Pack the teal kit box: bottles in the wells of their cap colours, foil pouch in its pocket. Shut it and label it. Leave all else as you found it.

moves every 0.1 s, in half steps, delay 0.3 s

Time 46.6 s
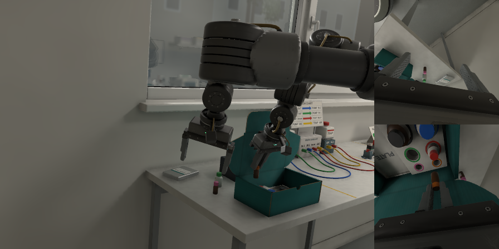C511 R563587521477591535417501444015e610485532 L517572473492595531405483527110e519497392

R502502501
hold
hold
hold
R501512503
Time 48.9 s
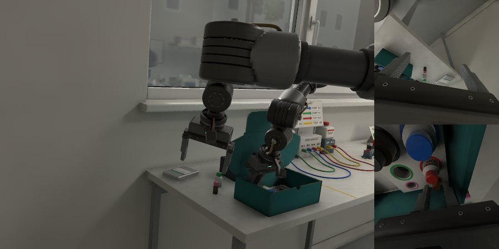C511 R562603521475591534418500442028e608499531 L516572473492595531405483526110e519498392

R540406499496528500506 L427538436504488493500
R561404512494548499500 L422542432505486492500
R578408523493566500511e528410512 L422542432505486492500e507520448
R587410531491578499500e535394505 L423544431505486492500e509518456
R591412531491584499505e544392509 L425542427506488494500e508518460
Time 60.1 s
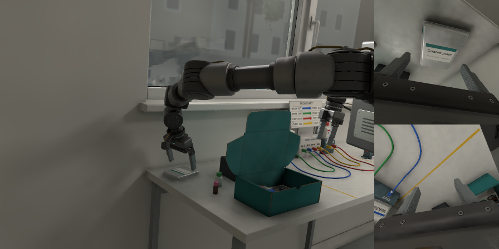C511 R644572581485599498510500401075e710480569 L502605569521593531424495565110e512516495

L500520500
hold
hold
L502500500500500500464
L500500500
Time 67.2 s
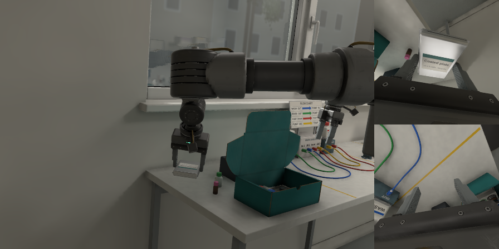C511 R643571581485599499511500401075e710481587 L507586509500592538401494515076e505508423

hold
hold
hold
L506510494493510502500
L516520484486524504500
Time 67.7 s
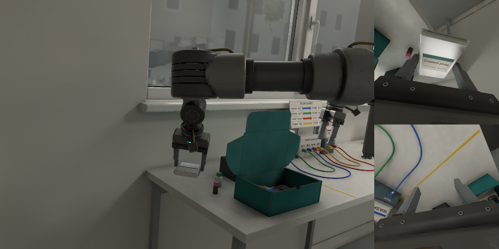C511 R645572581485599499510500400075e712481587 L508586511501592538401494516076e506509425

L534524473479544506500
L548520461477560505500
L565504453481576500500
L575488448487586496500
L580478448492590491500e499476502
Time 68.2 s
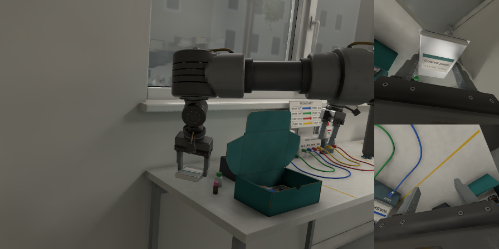C511 R645571581485599499510500400075e712481587 L512590508505596528407494536076e506508428

L577474449497590489500e500474500
L575472450498590487500e502474507
L570470451498590487500e503460518
L570472453498588487500e504456527
L567470454498588487500e509446537
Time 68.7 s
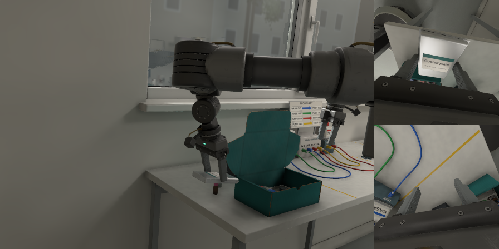C511 R645571581485599499510500400075e712482586 L530586495524597510456502590076e506504430

L567470454499590485500e513452544
L566470456499590485500e514456548
L566472462498590487500e522452564
L565474468499590489500e532454577
L564478478499590489500e538460585
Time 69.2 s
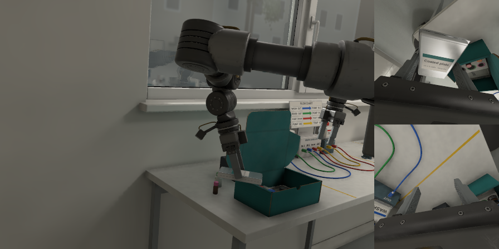C511 R645571581485599499510500400075e712481587 L549579482533593483538503593076e508491439

L562482490499588489500e548470595
L558488504499588491500e562460608
L552492514498590493500e580456618
L547498525499590496500e586466613
L541502536502590494500e588476601
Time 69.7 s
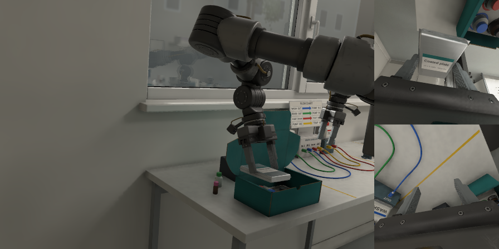C511 R645571581485599499510500400075e712481587 L563574478521591463588499547076e515483455

L535506542502590494500
L529508549503588497500
L525510552503590497500
L525510554505588497500e602470562
L523510553503590497500e601464551
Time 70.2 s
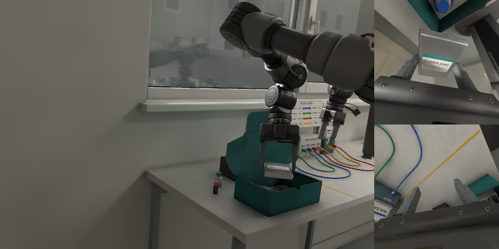C511 R645571581485599499510500400075e712481587 L573575486493590457596495472076e536476482

L524508552503590497500
L525508552503590497500
L525510554505590497500
L526510557505590497500e544506520
L529510560505590497500
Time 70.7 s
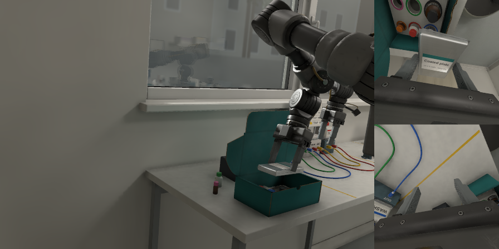C511 R645572581485599499510500400075e712481587 L579577499468592476549494413076e560470497

L535510561503590497500
L536512564503590499500
L541512568503590499500
L543514568505588497500e482532505
L542520566503580497500e472542504
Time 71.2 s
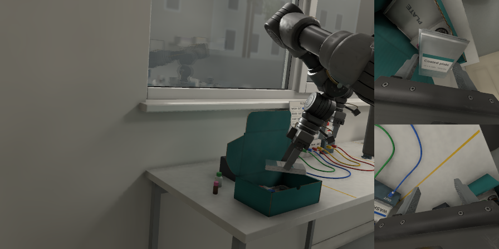C511 R645571581485599499510500400075e712481587 L587580513463593507474497404076e571471501

L537528556503564497500
L524540537503540499500
L512546516e489554509
L503534503500504500500e492542506
Le491522501
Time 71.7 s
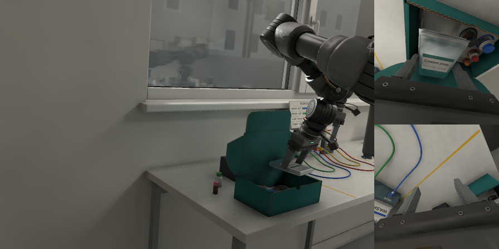C511 R645571581485599499510500400075e712481587 L597586529478593530419500441076e568480503

hold
hold
L501500498
hold
L500502500
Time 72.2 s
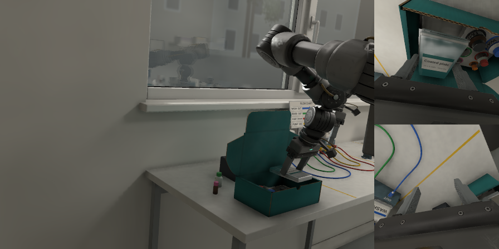C511 R645571581485599499510500400075e712481587 L597590530478593531418500442076e567486504

L501516498
L499532497500502500500
L499542497
L497542497e489544501
L499538497e485554500
L499536497e486550498
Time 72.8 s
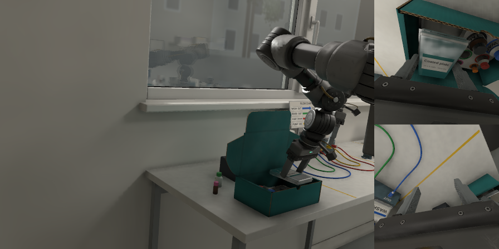C511 R645571581485599499510500400075e712481587 L597593530479593531418500443076e567488505

L500532500
L501532498
L502518501
hold
hold
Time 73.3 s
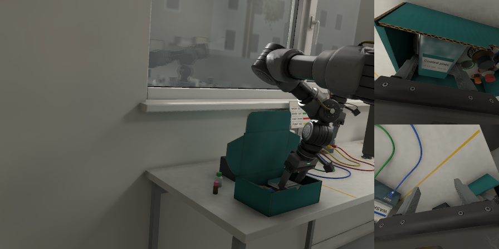C511 R645572581485599499510500400075e712481587 L597603529479593531418500443076e565500505

hold
hold
L498500499500500500514
hold
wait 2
L500496500
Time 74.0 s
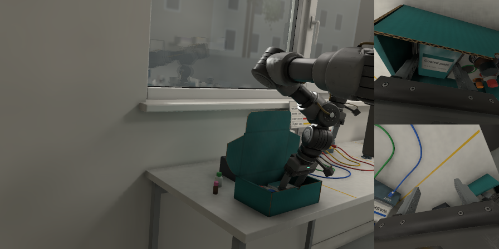C511 R645571581485599499510500400075e712481586 L597606529479593531418500443076e565502505

L500476500
L500450500
L500424500
L496406501500500500496
L489394503500498500500
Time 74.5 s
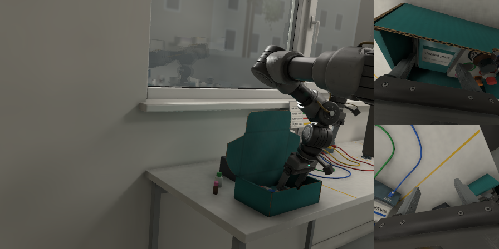C511 R645572581485599499510500400075e712481586 L597603529479593531418500443090e565501505

L482390503500496500493
L475386505498494499500e485388462
L473382504498494499496e490376453
L473380506499494497500e488384444
L473380504499494497496
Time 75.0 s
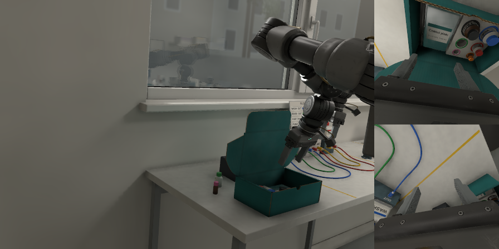C511 R645571581485599499510500400075e712481586 L594579530478593530419500442083e562481501

L470384507498492499500
L465384510498490499495
L460388515497488497500e486432439
L452390520495484494494e499426437
L441402527495476494500e506440449
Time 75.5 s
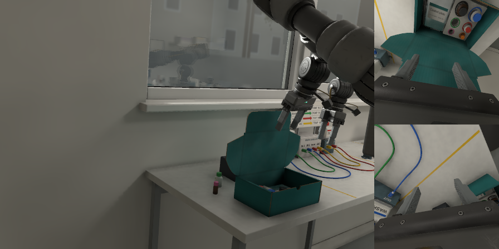C511 R645571581485599499510500400075e712481587 L587549531478593528422500437070e558455487

L428414536494470492493e506464466
L417442545493462489500e509486490
L405470554492454487495e517502514
L406512552493446489500
L411550543493444489500
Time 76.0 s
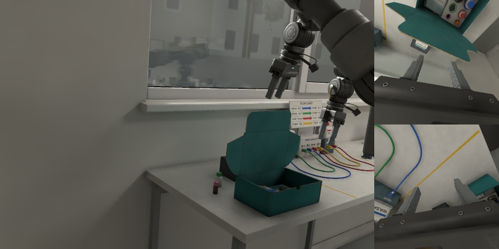C511 R645571581485599499510500400075e712481587 L573525538478596520435501424057e557441474

L424584528496444492500
L436602515498448493500
L451614503499454496500
L459616497499458497497
L468618494501460498500
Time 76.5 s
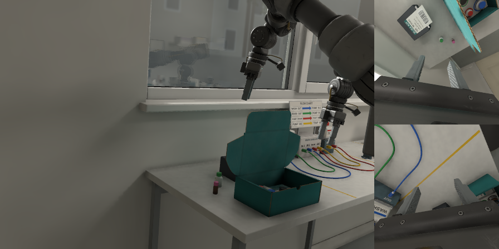C511 R645572582485599499510500400075e712481587 L553534548482598505475501403052e557449483

L471618491501460498500
L474618490501462498500
L474618490501464498500
L474616490501466498500
L475610492502466501500
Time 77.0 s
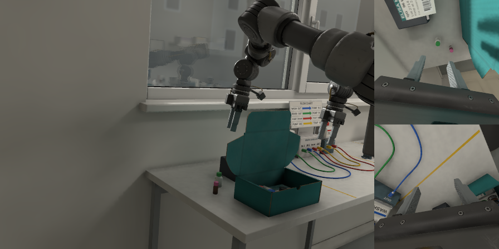C511 R645571581485599499510500400075e712481587 L543565547485599498515500401049e548474491

L481590494502472501500
L487564496500480500500
L492532498500490500500
hold
hold
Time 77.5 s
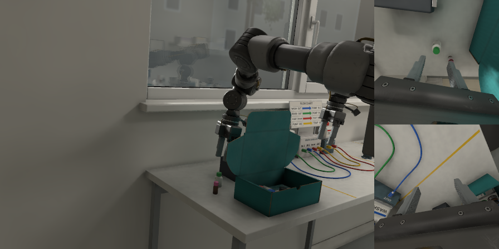C511 R645572582485599499510500400075e712481587 L537590545487599494539500408049e546493494

hold
L500500500
L500502500500500500497
L500516500
L500530500501500498500e494532500
L498542499501500498495e496542501
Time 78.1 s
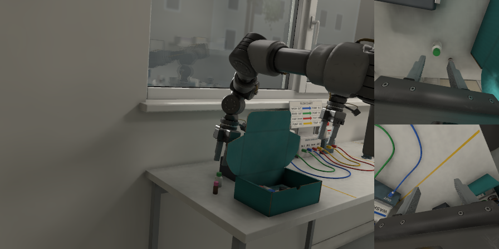C511 R645571581485599499510500400075e712481587 L537591545487599494541500409049e546494494

L496546501501500498492e499542504
L496544501
L498536499
L500522500
hold
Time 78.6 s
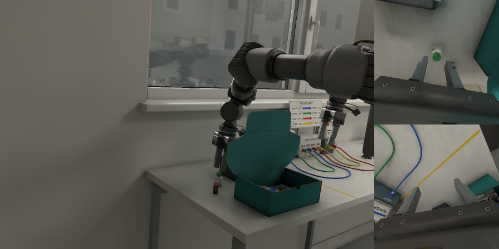C511 R645572581485599499510500400075e712481587 L536598545488599494541500409038e546501495

hold
L498500499500500500477
hold
hold
hold
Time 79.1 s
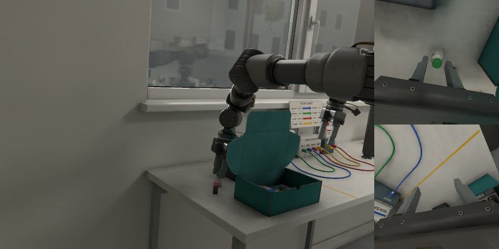C511 R645571581485599499510500400075e712481586 L536604546488599495541500409038e547505495

hold
hold
L500500500500500500496
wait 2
L503476499
L503450499499500502500
L502422501
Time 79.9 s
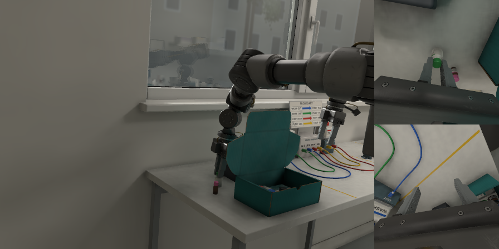C511 R645571581485599499510500400075e712481586 L536604546488599494541500409018e547505495

L504408499
L504398501500502500500
L504394501
L508392502500506500500
L508388502500508500500
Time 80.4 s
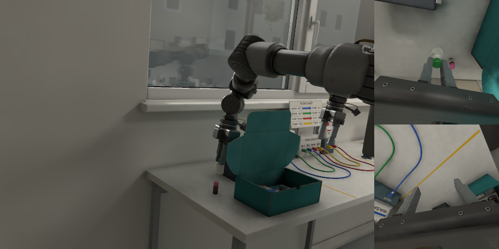C511 R645571581485599499510500400075e712481587 L537588546487599495540500409018e545495494

L511382504498510499500
L513378504498512499500e533410489
L515378505500514500500e538408487
L514376502500516500500e543406482
L523380495500518500500e541412477
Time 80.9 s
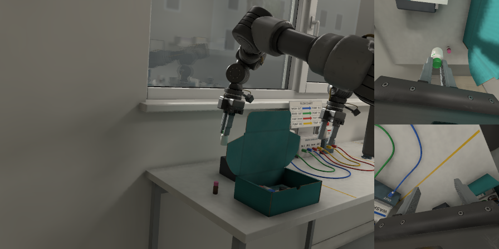C511 R645571581485599499510500400075e712481587 L539561546487599495535500406018e546477491

L531384487500522500500e537414470
L547398471500528500500e532410453
L563414455498532499500e523412440
L577440436498536499500
L586464427499540497500
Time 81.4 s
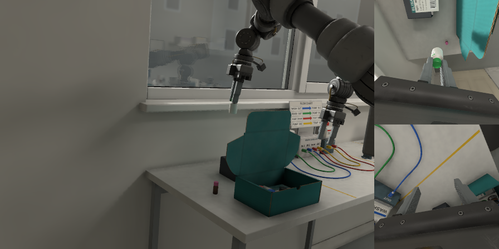C511 R645571582485599499510500400075e712481587 L544531545486599498519501402018e556454485

L587494423501542498500
L587514423501542498500
L584542428498542499500
L577564436498542499500
L561588452499538497500e471538520
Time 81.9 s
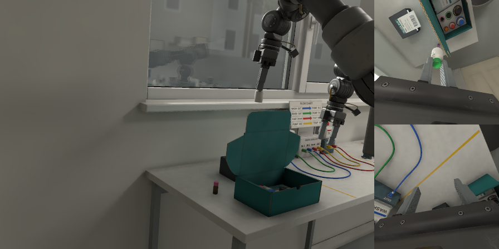C511 R645571581485599499510500400075e712481587 L564521529486599503487501401018e556437470

L544606468499536497500
L526618485501530498500
L514620496501526498500
L505622504500522500500
L498620508500520500500
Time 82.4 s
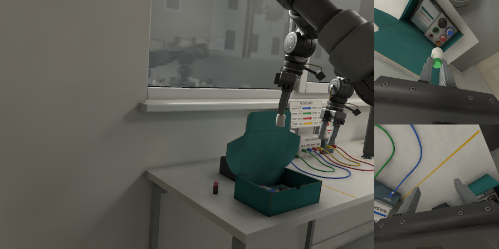C511 R645571581485599499510500400075e712481587 L579543516487599507453500412018e549445473

L496620511500520500500e490588551
L494620513500520500500e492590546
L494614513502518501500e494590540
L494602511502514501500e491582529
L496584507502510501500e495570522
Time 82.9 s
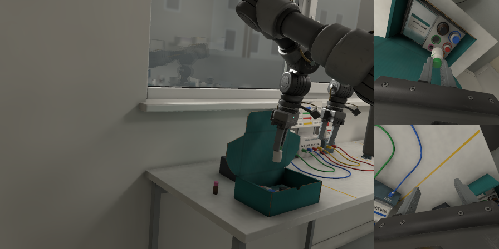C511 R645571581485599499510500400075e712481587 L579570518489599508439500421018e546462484

L497566503500508500500e499554516
L499538502
L500514500
hold
hold
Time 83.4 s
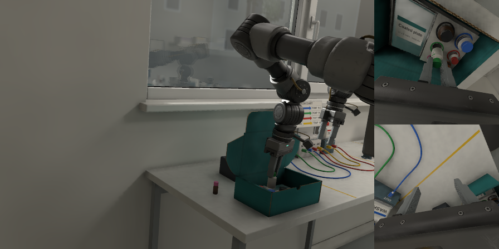C511 R645571581485599499510500400075e712481587 L578592520490599509431500427018e545482491

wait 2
L500512500
L499524502
L499532502
L499530502
L501528498
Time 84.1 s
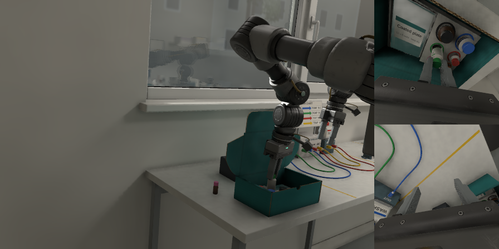C511 R645571581485599499510500400075e712481587 L578594520490599509431500427018e545485492

L501524498
L500516500
hold
hold
hold
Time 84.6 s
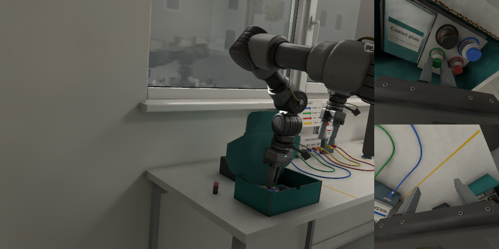C511 R645571581485599499510500400075e712481587 L578601520490599509431500427018e546490493

L501500498502500501513
hold
hold
hold
L500486500
L501462498
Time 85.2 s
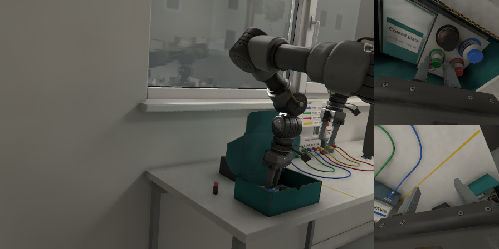C511 R645571581485599499510500400075e712481587 L578602520490599510431500427031e545491494

L490442484499496497500
L472438457494490492500
L448448431492482487503
L431462413490478484500
L425476405489476482505
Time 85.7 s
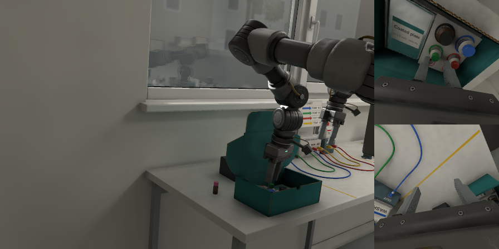C511 R645572582485599499510500400075e712481587 L577594518491599509433501426031e544486492

L424482402489476482500e406502374
L421482406489474482500e412510361
L417482411488472479500e423512354
L408482425487466475504e437518354
L400486445488460473500
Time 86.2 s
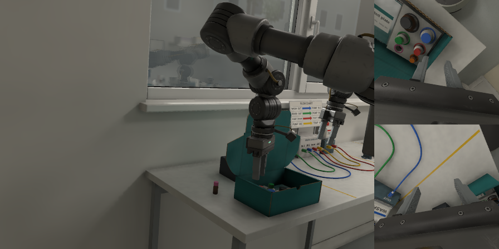C511 R645572581485599499510500400075e712481587 L560586497504600501448503415036e523480467

L397492482490454472500
L399496527493450470500
L410502566495450471505
L424508593496450472500
L442514610500452475500
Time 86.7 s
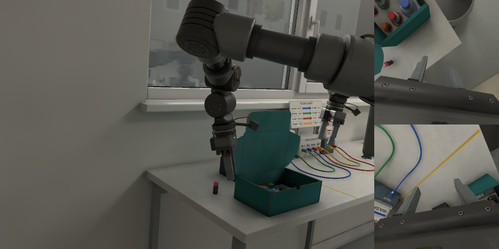C511 R645571581485599499510500400075e712481587 L534583486529596497483502401040e508485434

L461520618502454475500
L490528618503460478500
L527538613502468482500
L549538595502478486500
L552532573503484490500
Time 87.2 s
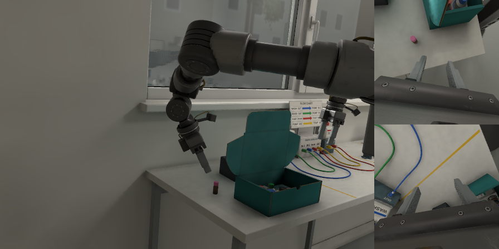C511 R645571581485599499510500400075e712481587 L522586511549586512523500403045e511497449

L537520548504490495500
L518510523
hold
hold
hold
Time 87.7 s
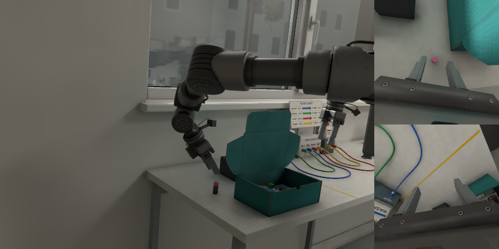C511 R645571581485599499510500400075e712481587 L531593527554582520535499406045e514506458

L506514502500500500497
L508528501500500500493
L512540502
L512544502503500499495
L511542504
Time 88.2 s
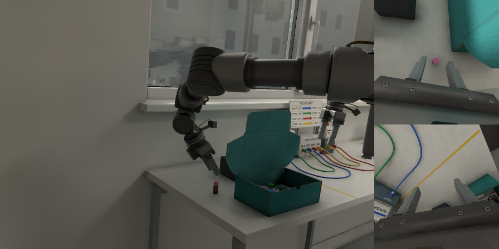C511 R645571581485599499510500400075e712481587 L531595527554582520535500406045e515507458

L510538503
L506522502
hold
hold
L500498500500500500478
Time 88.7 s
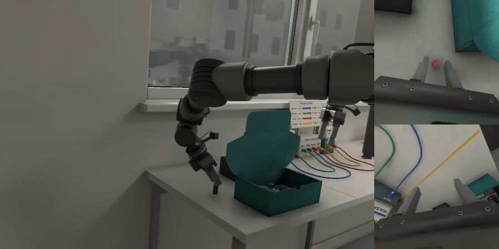C511 R645571581485599499510500400075e712481587 L534604528554581520535500406035e516514460

hold
L502500501
hold
L500500500500500500495
hold
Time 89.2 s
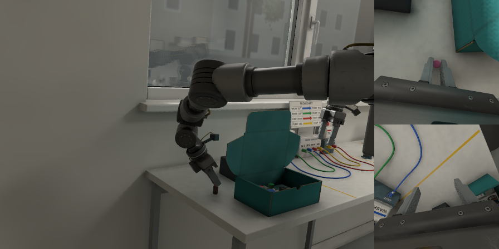C511 R645571581485599499510500400075e712481587 L534605528554581520535500406016e516515460

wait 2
L496478499
L491452495
L485424495
L485410493498496499500
L486396498498486499500
L487392500498476499500
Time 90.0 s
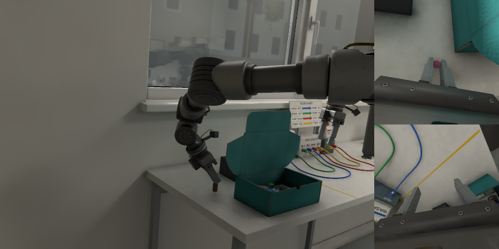C511 R645572582485599499510500400075e712481587 L533601528554582521535500406015e515512459

L488386505500464500500
L487382508500456500500
L489376509500450500500
L489376509500448500500
L493376510500446500500
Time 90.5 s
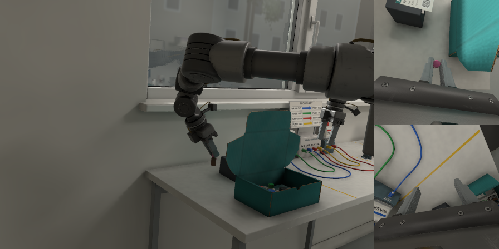C511 R645572581485599499510500400075e712481587 L530576527550582528549500413015e510498448

L496378511500444500500
L509380511501442498500
L524384512501442498500e511440487
L546394513500442500500
L567404513500444500500
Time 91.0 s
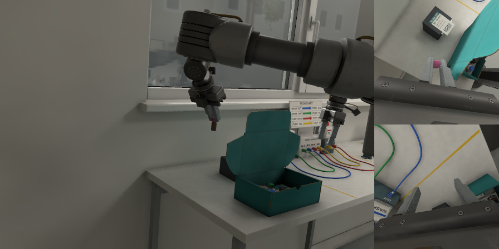C511 R645571581485599499510500400075e712481587 L527545530533582547582500443015e508487434

L586422513500448500500
L596438514498452499500
L607456513498456499500e559412573
L613468513500460500500e575398574
L617482510500464500500e593392571
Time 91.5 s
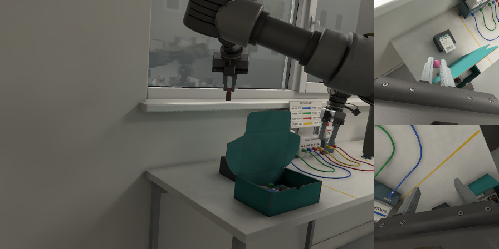C511 R645571581485599499510500400075e712481587 L539520533507581558599500487015e512472436

L617490508501466498500e607402578
L616504505499462497500e627408582
L611522506499458497500e647414584
L597550504498454499500e658438592
L578576498500450500500e649474598
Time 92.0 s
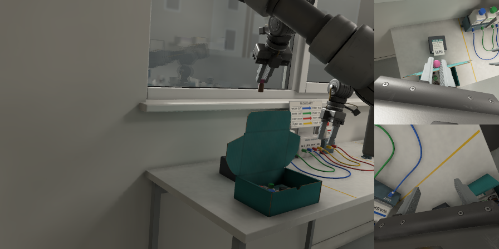C511 R645571581485599499510500400075e712481587 L567513535488581557598500520015e532448454

L545600491500450500500e628502591
L512614489501454498500e595530583
L483618486501462498500e556554576
L469618486501466498500
L461616485500470500500
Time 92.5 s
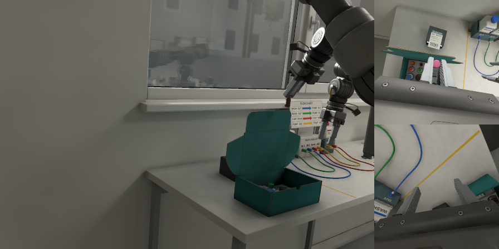C511 R645571581485599499510500400075e712481587 L588527535467582547583501556015e567437477

L459614485500470500500
L461614483500472500500
L459614483500472500500
L462608486500476500500
L468600488500478500500
